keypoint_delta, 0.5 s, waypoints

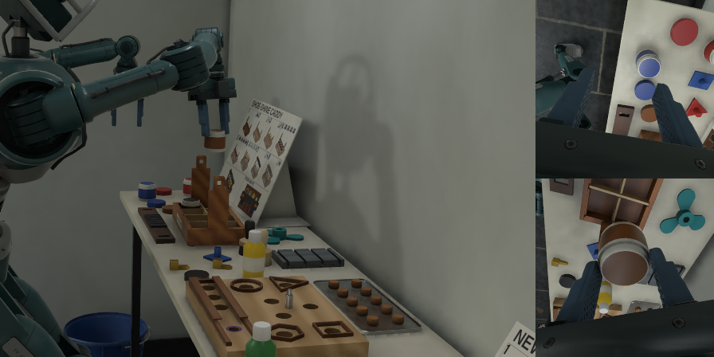R -108 310 1983, 13 99 -12, 72 -1 69, 48. L -377 358 2364, -1 100 0, 97 1 24, 59. Base. Camera 574, 1 21 98, 100 -5 0

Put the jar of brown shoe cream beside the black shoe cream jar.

R500500500507499507492499493 L500500500 B487550500
